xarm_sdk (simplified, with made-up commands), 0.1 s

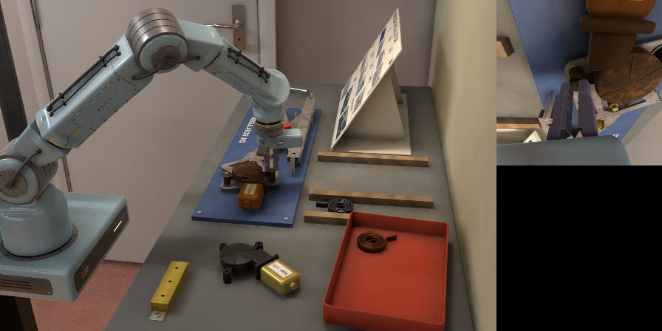R 534 279 56, 0 0 -100, -97 -25 0, 8. Base. Camera 769 -1006 727, -19 87 -46, 98 20 -4
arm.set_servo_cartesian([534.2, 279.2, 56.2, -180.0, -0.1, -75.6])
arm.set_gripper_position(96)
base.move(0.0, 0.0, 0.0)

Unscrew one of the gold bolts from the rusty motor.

arm.set_servo_cartesian([535.3, 278.2, 56.2, -180.0, -0.1, -52.0])
arm.set_gripper_position(0)
